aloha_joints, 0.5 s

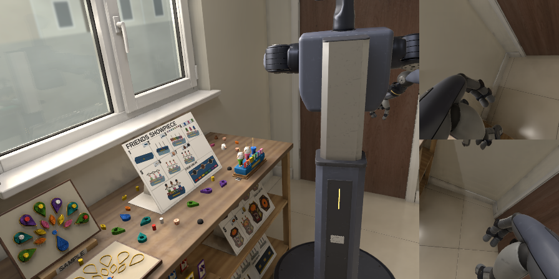R joints 60 59 -85 106 72 -38 -2, 502 -200 861, -1 0 -100, 65 76 0, 37, tips 15 21 124, 24 73 125, 6 73 125, -10 40 66, -21 40 59. L joints 79 16 -99 104 45 -101 122, 506 34 920, 0 0 -100, -84 -54 0, 38, tips 15 -21 124, 24 -73 125, 7 -73 125, -10 -40 66, -21 -39 59. Torso joints 734. Base. Camera -1252 51 1443, 87 33 -36, 31 -94 -10
[1.370, 0.278, -1.720, 1.810, 0.785, -1.768, 2.121, 0.39, 0.015, -0.021, 0.124, 0.024, -0.073, 0.125, 0.007, -0.073, 0.125, -0.010, -0.040, 0.066, -0.021, -0.039, 0.059, 1.055, 1.037, -1.476, 1.845, 1.248, -0.663, -0.042, 0.39, 0.015, 0.021, 0.124, 0.024, 0.073, 0.125, 0.006, 0.073, 0.125, -0.010, 0.040, 0.066, -0.021, 0.040, 0.059, 0.734, 0.000, 0.000, 0.000]

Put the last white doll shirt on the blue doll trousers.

[1.370, 0.281, -1.721, 1.814, 0.783, -1.767, 2.122, 0.39, 0.015, -0.020, 0.124, 0.024, -0.072, 0.125, 0.007, -0.073, 0.125, -0.010, -0.040, 0.066, -0.021, -0.039, 0.059, 1.057, 1.034, -1.477, 1.841, 1.257, -0.664, -0.056, 0.39, 0.016, 0.021, 0.124, 0.024, 0.073, 0.125, 0.006, 0.073, 0.125, -0.010, 0.040, 0.066, -0.021, 0.040, 0.059, 0.734, 0.001, 0.000, 0.075]
